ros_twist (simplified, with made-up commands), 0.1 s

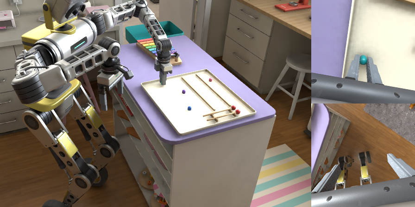R 364 -176 1018, 0 0 -100, 0 -100 0, 110. L 358 347 803, 0 0 -100, 74 -67 0, 17. Base. Camera 902 -1056 1719, -31 76 -58, 92 40 2

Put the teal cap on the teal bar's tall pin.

right_twist: {linear: {x: 0.000, y: 0.000, z: 0.000}, angular: {x: 0.00, y: 0.00, z: 0.00}}
right_gripper: {position: 0.110}
left_twist: {linear: {x: -0.012, y: 0.025, z: 0.128}, angular: {x: 0.00, y: 0.00, z: 0.00}}
left_gripper: {position: 0.000}
cmd_vel: {linear: {x: 0.000, y: 0.000}, angular: {z: 0.00}}
